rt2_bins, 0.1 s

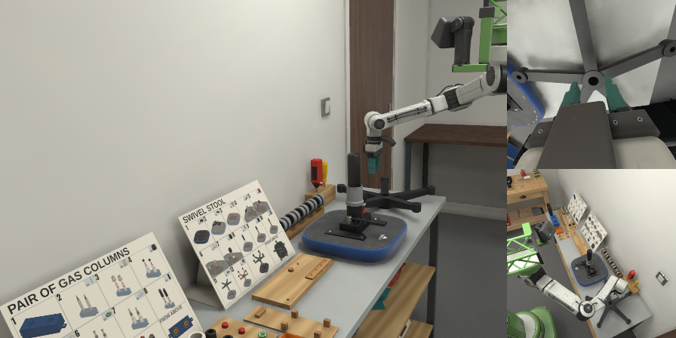R 854 -208 167, 0 0 -100, 0 -100 0, 47. Base. Camera 181 1740 729, 55 -80 -25, -83 -55 -6

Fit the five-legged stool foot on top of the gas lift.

0 127 129 111 128 128 128 127 128 128 128
